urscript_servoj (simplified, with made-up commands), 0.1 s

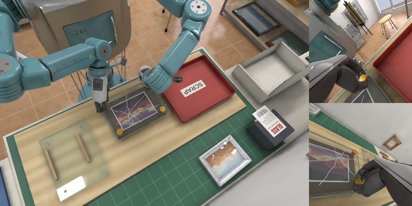R joints 105 15 -110 125 64 -102 147, 399 -83 63, 0 0 -100, 81 -59 0, 17, tips 16 31 124, 24 62 125, 6 63 125. L joints 93 20 -95 85 118 -101 -119, 401 105 63, 0 0 -100, 100 -9 0, 17, tips 14 -32 124, 24 -63 126, 6 -64 125. Torso joints 288. Base. Camera 770 -130 768, -35 28 -89, 51 86 6
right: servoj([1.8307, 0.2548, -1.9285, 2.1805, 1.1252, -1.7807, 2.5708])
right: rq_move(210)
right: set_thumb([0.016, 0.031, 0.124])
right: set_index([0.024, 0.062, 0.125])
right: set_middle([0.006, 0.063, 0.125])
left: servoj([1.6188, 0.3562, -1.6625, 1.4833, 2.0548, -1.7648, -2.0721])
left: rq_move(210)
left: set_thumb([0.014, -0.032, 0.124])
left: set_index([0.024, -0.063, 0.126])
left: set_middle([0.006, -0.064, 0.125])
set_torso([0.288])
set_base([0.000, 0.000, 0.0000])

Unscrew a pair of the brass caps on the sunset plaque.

right: servoj([1.9014, 0.3504, -2.0061, 2.3073, 0.9518, -1.5997, 2.3107])
right: rq_move(253)
right: set_thumb([0.016, 0.044, 0.120])
right: set_index([0.022, 0.054, 0.123])
right: set_middle([0.006, 0.057, 0.123])
left: servoj([1.6015, 0.4624, -1.6287, 1.5430, 2.1028, -1.6094, -1.8051])
left: rq_move(251)
left: set_thumb([0.017, -0.047, 0.119])
left: set_index([0.023, -0.054, 0.123])
left: set_middle([0.006, -0.057, 0.122])
set_torso([0.287])
set_base([0.000, 0.000, -0.0001])
